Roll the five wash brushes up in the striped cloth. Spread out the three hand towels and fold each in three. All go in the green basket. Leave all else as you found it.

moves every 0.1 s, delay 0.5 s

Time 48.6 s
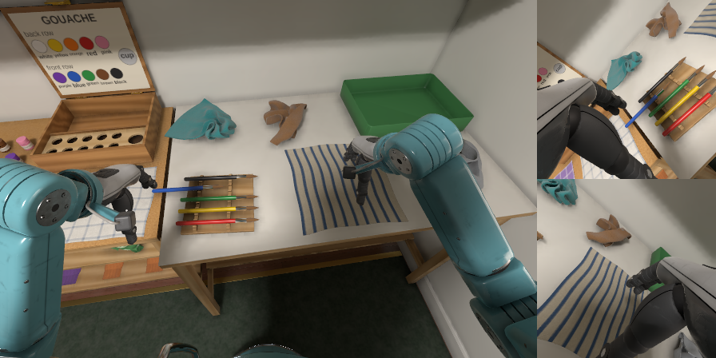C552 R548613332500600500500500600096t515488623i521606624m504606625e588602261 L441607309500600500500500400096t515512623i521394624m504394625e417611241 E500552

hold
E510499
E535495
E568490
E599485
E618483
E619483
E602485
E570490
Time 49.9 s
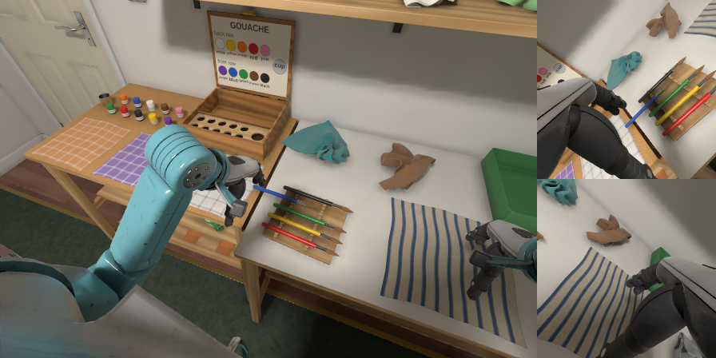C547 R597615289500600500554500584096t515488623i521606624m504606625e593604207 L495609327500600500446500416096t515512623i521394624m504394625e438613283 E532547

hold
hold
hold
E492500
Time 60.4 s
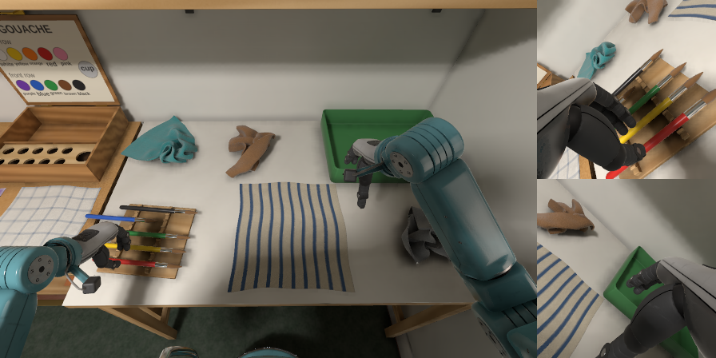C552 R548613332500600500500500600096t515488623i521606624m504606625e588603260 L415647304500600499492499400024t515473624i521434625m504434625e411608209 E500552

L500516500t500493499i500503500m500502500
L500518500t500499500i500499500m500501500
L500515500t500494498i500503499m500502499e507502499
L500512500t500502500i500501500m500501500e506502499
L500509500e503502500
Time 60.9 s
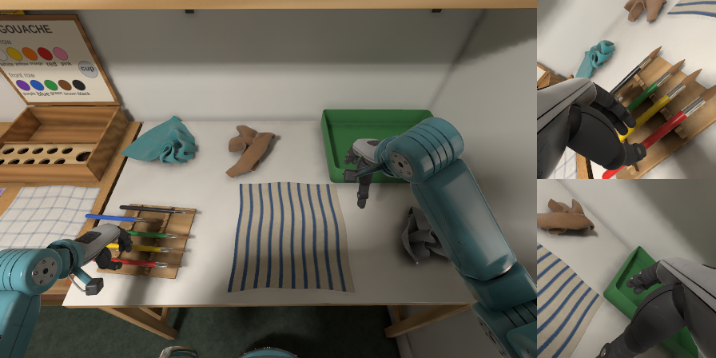C552 R548613332500600500500500600096t515488623i521606624m504606625e588603260 L415649304500600500492500400024t515473624i521434625m504434625e412608209 E500552

L500506500t500503501
Lm500499500
hold
hold
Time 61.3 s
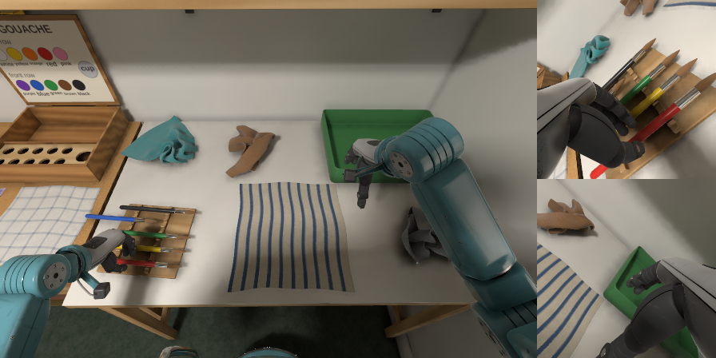C552 R548613332500600500500500600096t515488623i521606624m504606625e588603260 L415656304500600499492499400018t515469624i521435625m504436625e414609209 E500552

Lt500498500i500501500m500501500
Lt500496500i500504500m500504500
Lt500496500
Lt500496500i500504500m500504500
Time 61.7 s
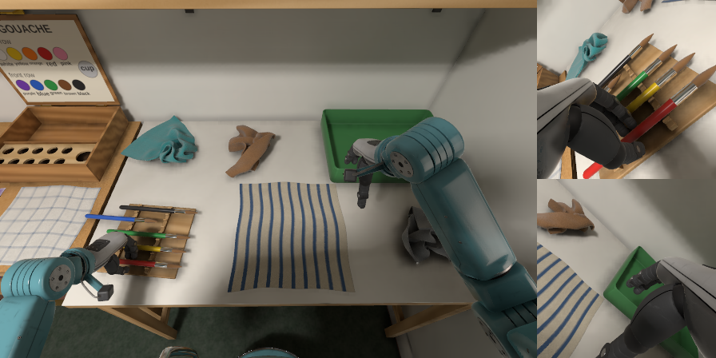C552 R548613332500600500500500600096t515488623i521606624m504606625e588603260 L415658304500600500492500400019t515470624i521436625m504437625e414609209 E500552

Lt500496500i500504500m500504500
Lt500496500i500504500m500504500
Lt500501500i500501500m499500500
Lt500495498i500503499m500501499
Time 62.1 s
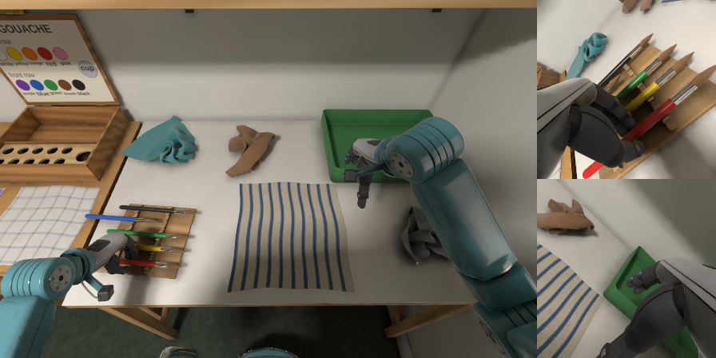C552 R548613332500600500500500600096t515488623i521606624m504606625e588603260 L415658304500600500492500400014t515468624i521438625m504439625e414609208 E500552

Lt501488496i500506497m500503498
Lt502484495i500509497m500505498
hold
Li499509497
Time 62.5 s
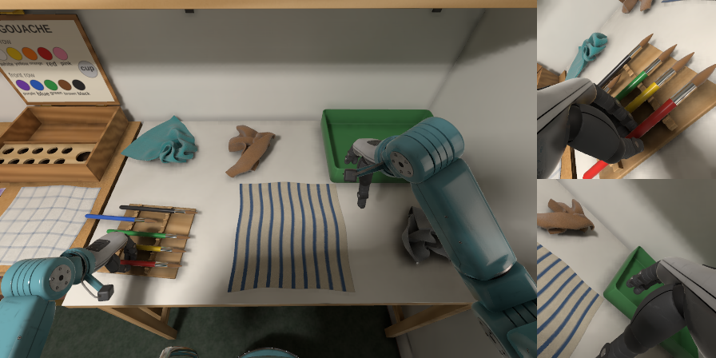C552 R548613332500600500500500600096t515488623i521606624m504606625e588603260 L415658304500600500492500400009t515466625i521442626m504442626e414609209 E500552

Lt501486495
hold
hold
hold
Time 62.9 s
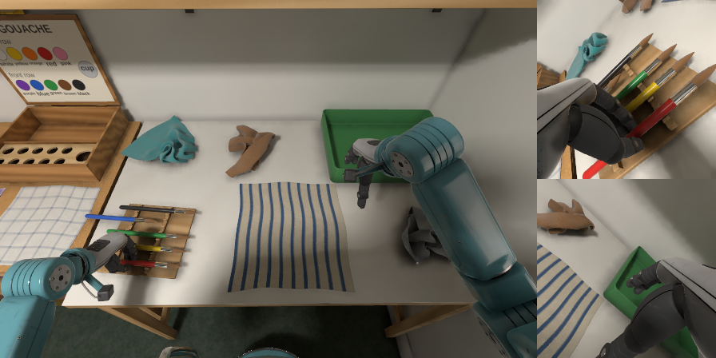C552 R548613332500600500500500600096t515488623i521606624m504606625e588603260 L415658304500600500492500400007t515464624i521442625m504442625e414609209 E500552

L500497500
L500495500
L500493500
L500491500
L502489501
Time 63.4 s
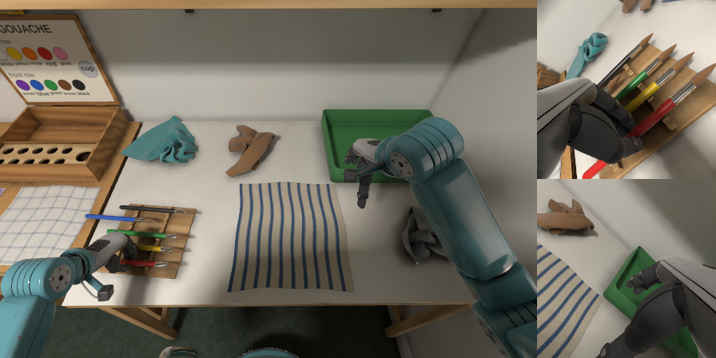C552 R548613332500600500500500600096t515488623i521606624m504606625e588603260 L415658304500600500492500400007t515464624i521442625m504442625e414609209 E500552

L506488503
L510486505
L512485506
L508491504
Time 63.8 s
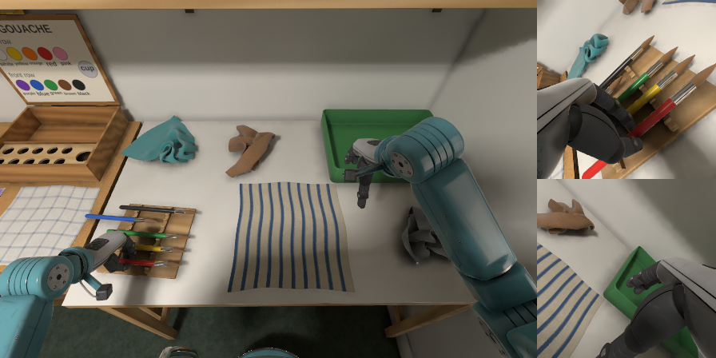C552 R548613332500600500500500600096t515488623i521606624m504606625e588603260 L415656304500600500492500400007t515464624i521442625m504442625e414609208 E500552

L503497501
Lm501506497
hold
L503500501
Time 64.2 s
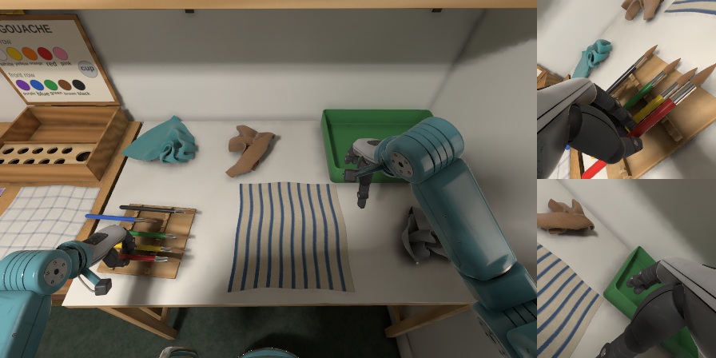C552 R548613332500600500500500600096t515488623i521606624m504606625e588603260 L418651305500600500492500400007t515464624i521442625m504442625e414609210 E500552

L520499504
L538498508500499500500
L546497509
L547497509500499500500e521507513
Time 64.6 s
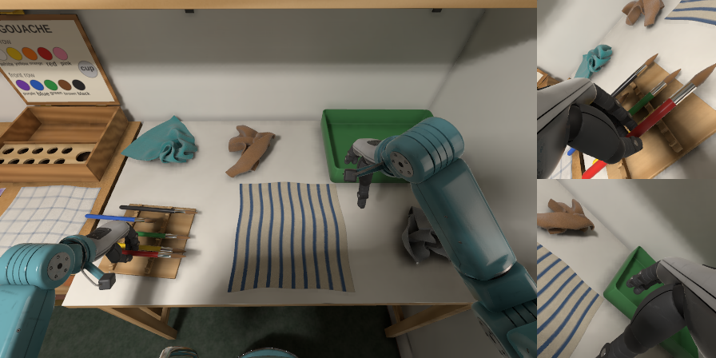C552 R548613332500600500500500600096t515488623i521606624m504606625e588603260 L420648306500600500492500400007t515464624i521442625m504442625e415610211 E500552

L546498509500499500500e511504514
L545499509500499500500e502502517
L543499509501498500500e500502520
L542499508e502502522
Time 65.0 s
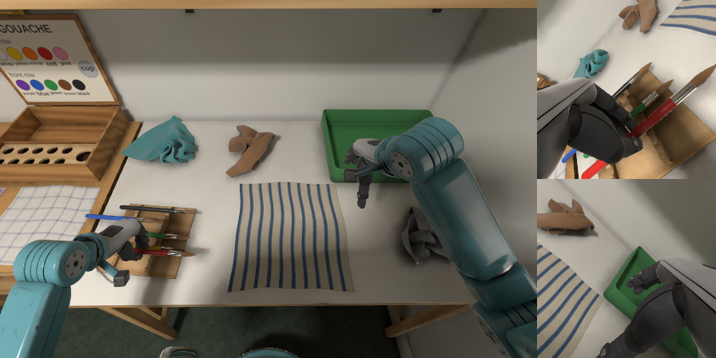C552 R548613332500600500500500600096t515488623i521606624m504606625e588603260 L428648308500600500492500400007t515464624i521442625m504442625e420612213 E500552

L542500507500499499500e504502523
L541500507500499499500e506501525
L541501507e508500527
L543502508500499500500e510499529
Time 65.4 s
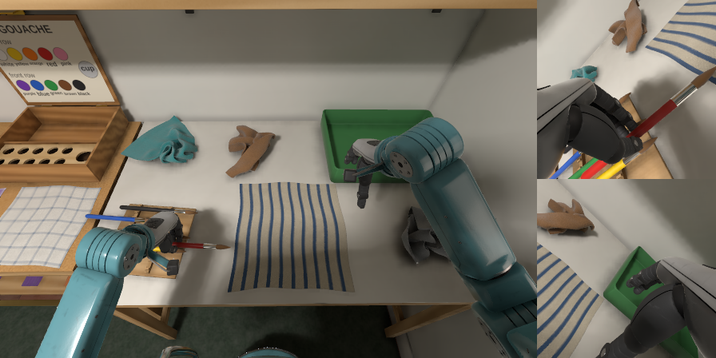C552 R548613332500600500500500600096t515488623i521606624m504606625e588603260 L448647312500600499494499400007t515464624i521442625m504442625e426614220 E500552

L544503508e510497533
L544504508500499499500e511495535
L543505508500499499500e514494533
L541506507e522495526
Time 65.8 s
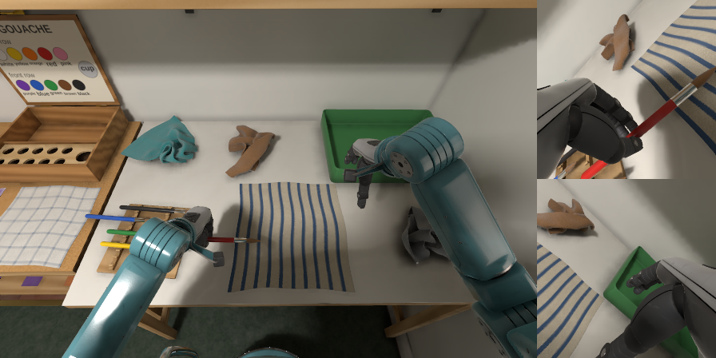C552 R548613332500600500500500600096t515488623i521606624m504606625e588603260 L465647315500600500496500400007t515464624i521442625m504442625e427615230 E500552

L538507506500499500500e527497516
L534507505500499499500e528497510
L527507504500499499500
L520507502
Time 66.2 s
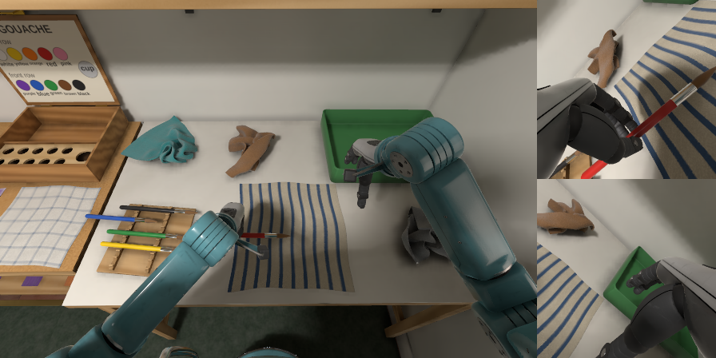C552 R548613332500600500500500600096t515488623i521606624m504606625e588603260 L484649318500600500498500400007t515464624i521442625m504442625e432614243 E500552

L514508501e510498504
L510508500e504498506
L507509500e501497506
L505510500e501498506
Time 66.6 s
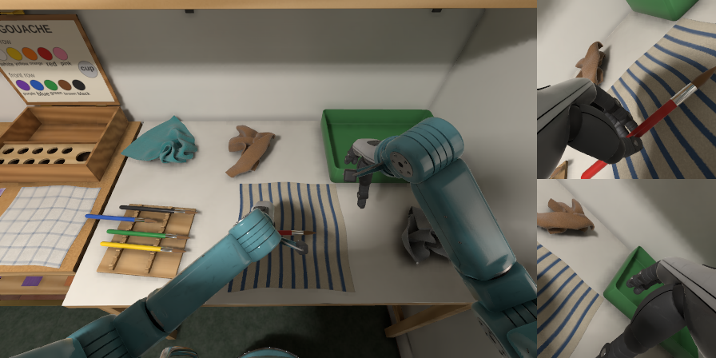C552 R548613332500600500500500600096t515488623i521606624m504606625e588603260 L500652321500600500500500400007t515464624i521442625m504442625e443612251 E500552

L504510500e502499503
L502510500e502500501
L502506500
hold
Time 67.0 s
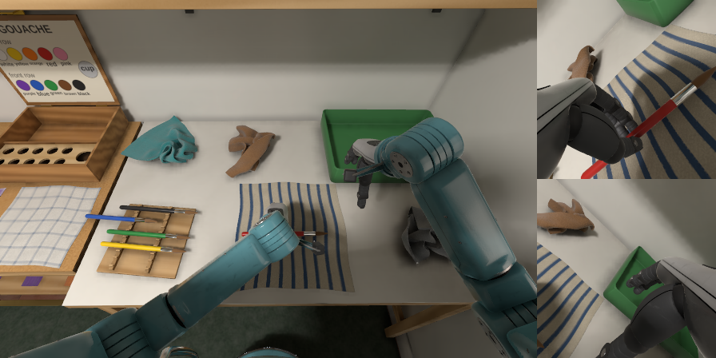C552 R548613332500600500500500600096t515488623i521606624m504606625e588603260 L507655322500600500500500400007t515464624i521442625m504442625e448611254 E500552

hold
Lt501487495i500510496m500505498
hold
L500501500
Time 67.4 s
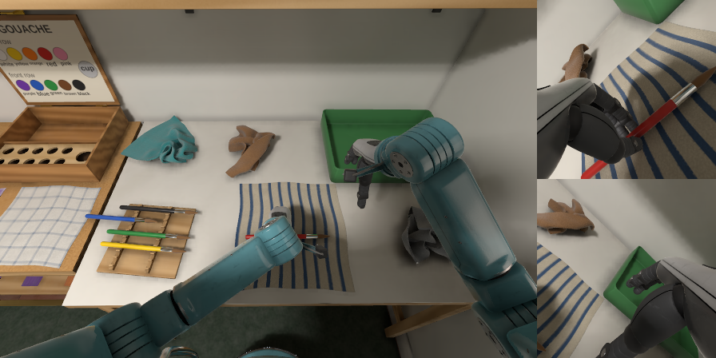C552 R548613332500600500500500600096t515488623i521606624m504606625e588603260 L509659322500600500500500400007t515464624i521442625m504442625e448610255 E500552

L500502500
L500503500
L500503500
L500502500
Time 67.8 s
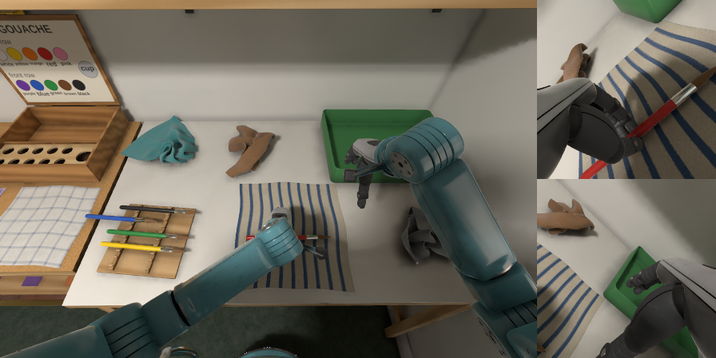C552 R548613332500600500500500600096t515488623i521606624m504606625e588603260 L509660322500600500500500400007t515464624i521442625m504442625e448610255 E500552

hold
hold
Lt501489497i499507498m500503499
Lt500496499i500502499m500501499
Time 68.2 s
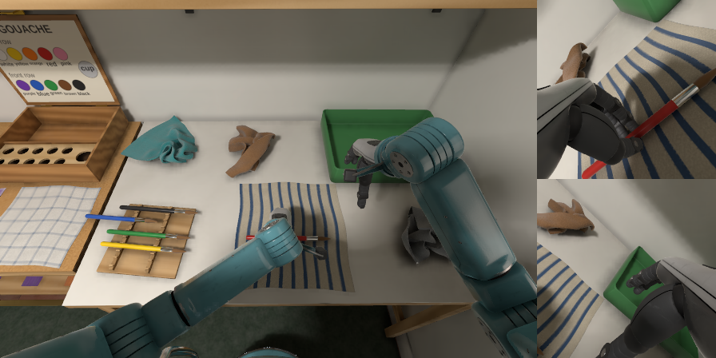C552 R548613332500600500500500600096t515488623i521606624m504606625e588603260 L509661322500600500500500400007t515464624i522443625m504442625e449610255 E500552

Lt500501500i500499500m500499500
Lt500501500i500499500m500499500
Lt500502500i500498500m500498500
Lm500498500
hold
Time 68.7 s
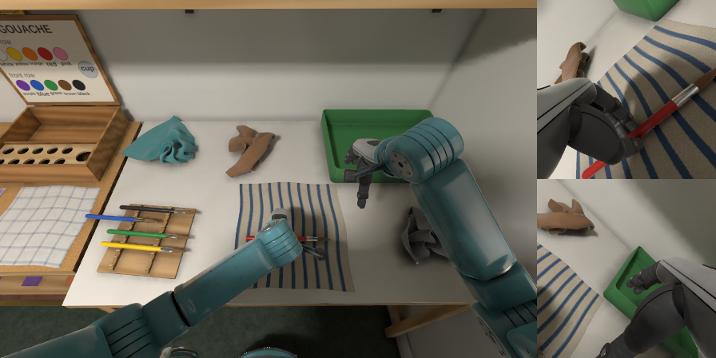C552 R548613332500600500500500600096t515488623i521606624m504606625e588603260 L509661322500600500500500400007t515464624i522443625m504442625e449610255 E500552

Lt500501500i500498500m500498500
hold
Lt500501500
hold
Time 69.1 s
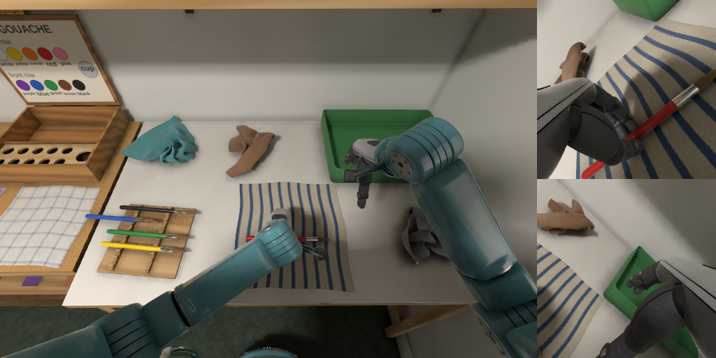C552 R548613332500600500500500600096t515488623i521606624m504606625e588603260 L509661322500600500500500400011t515467624i522441625m504440625e449610255 E500552

Li499499500
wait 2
L500498500t500501500m500499500
L500495500
L500492500
L499490500t500501500i500499500
L497488499
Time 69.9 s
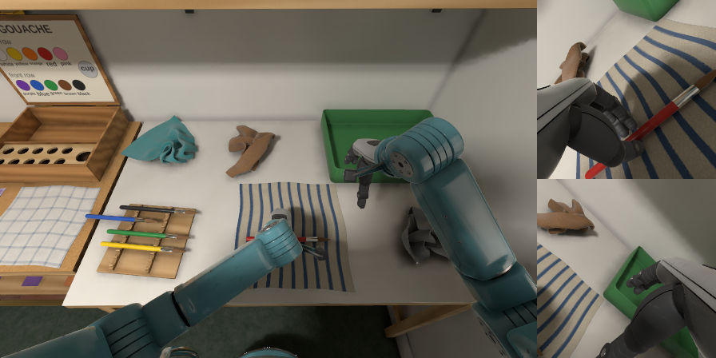C552 R548613332500600500500500600096t515488623i521606624m504606625e588603260 L509661322500600500500500400015t515468624i521438625m504438625e449610255 E500552

L494486498t501501500i500499500m500499500
L490483497
L487481497
L491487498
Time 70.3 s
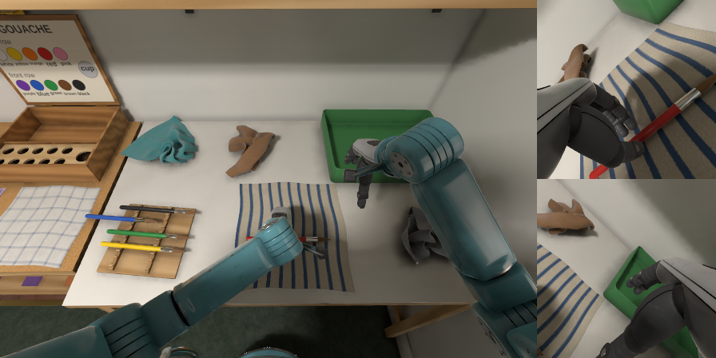C552 R548613332500600500500500600096t515488623i521606624m504606625e588603260 L509659322500600500500500400017t515469624i521437625m504437625e448610255 E500552

hold
hold
hold
L477496498500501500500
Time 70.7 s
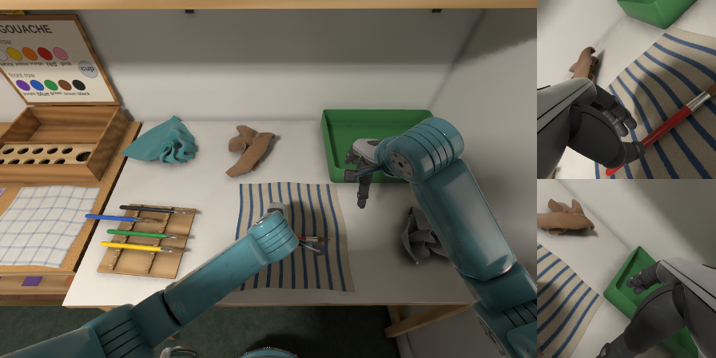C552 R548613332500600500500500600096t515488623i521606624m504606625e588603260 L506652321500600500500500400019t515470624i521436625m504436625e446611255 E500552

L454493496500502500500e457501493
L444492496500503500500
L445492496500503500500
L448494496500503500500
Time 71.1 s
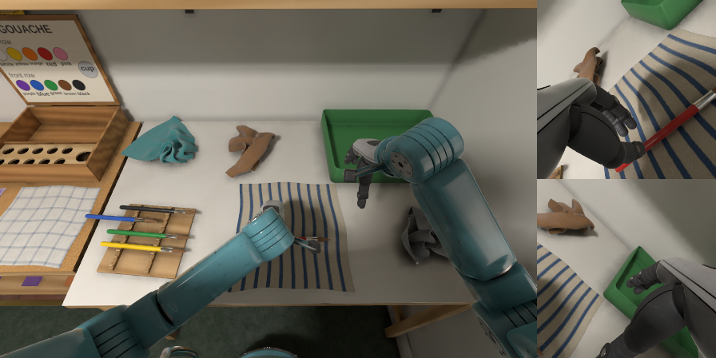C552 R548613332500600500500500600096t515488623i521606624m504606625e588603260 L504650320500600500500500400019t515470624i521436625m504436625e444611254 E500552

L450495496500503501500
L451496497499503501500
L452498497499502500500e457483488
L452500497500501500500
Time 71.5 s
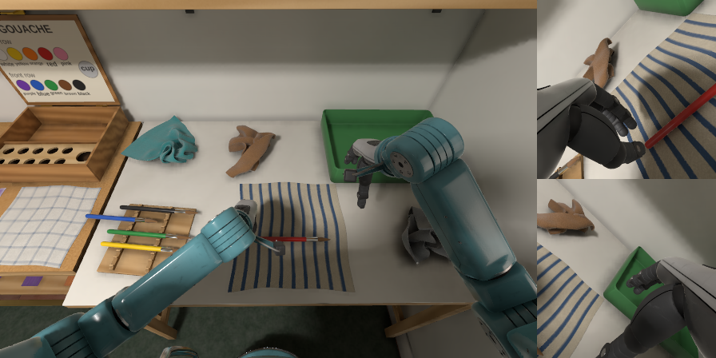C552 R548613332500600500500500600096t515488623i521606624m504606625e589603260 L486647319500600500497500400019t515470624i521436625m504436625e430611251 E500552

L452501496
L451501496
L451502496
L452503496
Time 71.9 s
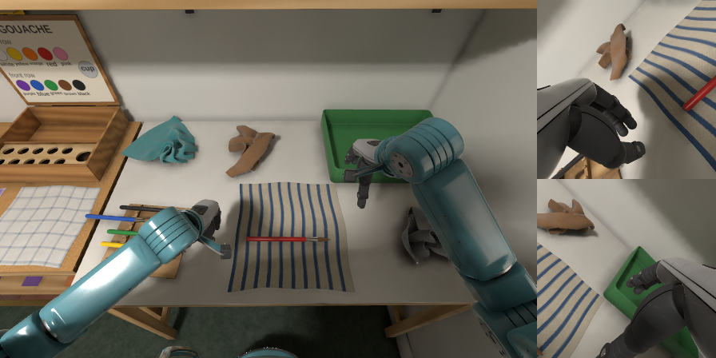C552 R548613332500600500500500600096t515488623i521606624m504606625e588603260 L465645317500600500492500400019t515470624i521436625m504436625e410607245 E500552

L454504496
L458504497
L464505497
L472505498
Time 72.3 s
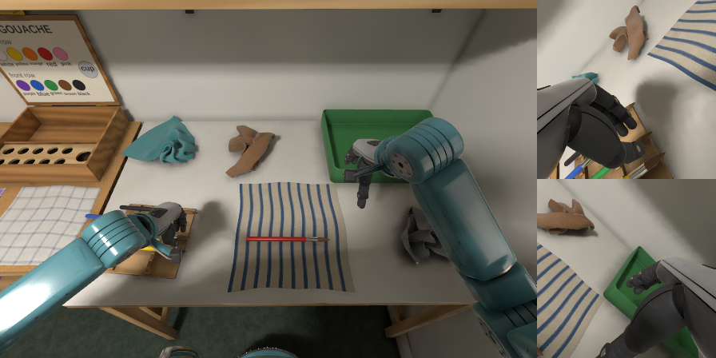C552 R548613332500600500500500600096t515488623i521606624m504606625e588603260 L444645316500600500491500400019t515470624i521436625m504436625e393598239 E500552

L479506499
L486510499
L491514499
L495517500
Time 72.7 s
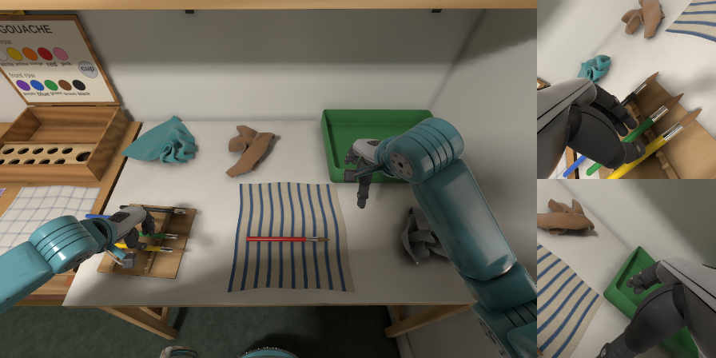C552 R548613332500600500500500600096t515488623i521606624m504606625e588603260 L427647314500600500492500400019t515470624i521436625m504436625e381587232 E500552

L497517500
L499513500
L500509500
L500506500
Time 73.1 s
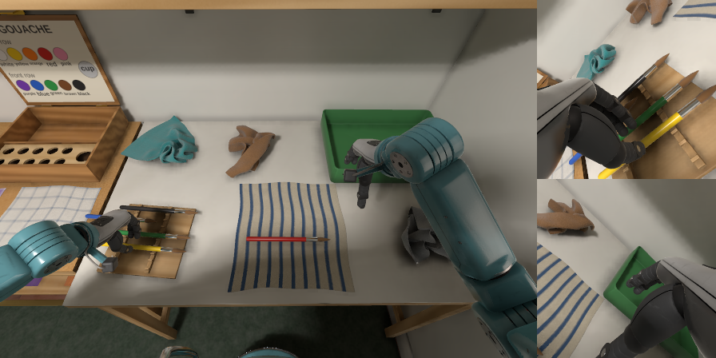C552 R548613332500600500500500600096t515488623i521606624m504606625e588603260 L417650313500600500492500400019t515470624i521436625m504436625e377581230 E500552

L500504500
hold
L500501500
Lm500499501
